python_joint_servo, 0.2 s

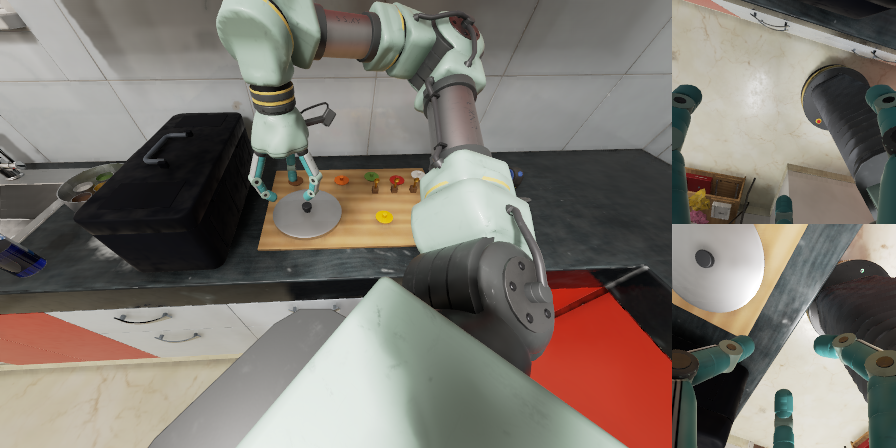R joints 122 55 -96 122 -105 120 72, 374 -256 265, 0 0 -100, -71 71 0, 59, tips 0 -37 146, 32 18 147, -33 19 147. L joints 136 22 -113 62 -102 136 -104, 522 192 435, 0 0 -100, 0 -100 0, 142, tips 0 82 147, 71 -41 147, -71 -41 147. Torso joints 351. Base. Head -48 48. Camera 79 -59 544, 45 -50 -74, -74 -67 0
right.servo_j([2.123, 0.961, -1.673, 2.135, -1.840, 2.099, 1.258])
right.gripper.move(0.059)
right.move_thumb(0.000, -0.037, 0.146)
right.move_index(0.032, 0.018, 0.147)
right.move_middle(-0.033, 0.019, 0.147)
left.servo_j([2.368, 0.387, -1.980, 1.078, -1.783, 2.365, -1.819])
left.gripper.move(0.142)
left.move_thumb(0.000, 0.082, 0.147)
left.move_index(0.071, -0.041, 0.147)
left.move_middle(-0.071, -0.041, 0.147)
torso.move(0.351)
base.move(0.000, 0.000, 0.000)
head.move(-0.836, 0.837)

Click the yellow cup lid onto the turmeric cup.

right.servo_j([2.124, 1.089, -1.723, 2.183, -1.894, 2.104, 1.168])
right.gripper.move(0.036)
right.move_thumb(0.000, -0.025, 0.146)
right.move_index(0.021, 0.012, 0.147)
right.move_middle(-0.023, 0.013, 0.147)
